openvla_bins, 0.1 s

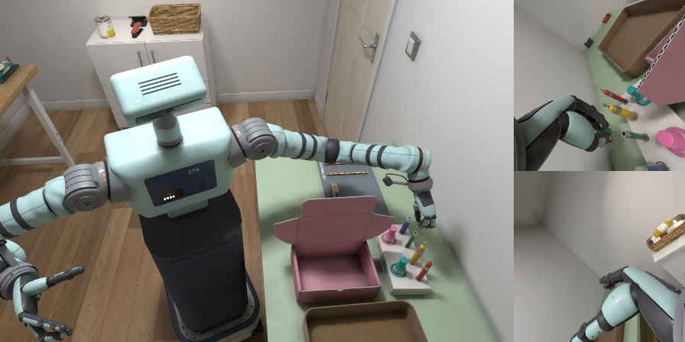R -308 211 549, 99 -15 -1, 10 73 -68, 81, tips 13 -10 103, 18 89 104, 3 90 105. L 491 153 992, 20 64 74, -29 -69 67, 6, tips 14 -30 104, 20 -49 105, 5 -48 105. Base. Camera 1804, -2 -70 -72

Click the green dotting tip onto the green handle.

128 128 128 128 128 128 255 128 128 128 128 128 128 128 128 128 128 130 130 128 128 128 0 128 128 128 128 128 128 128 128 128 128 128 128
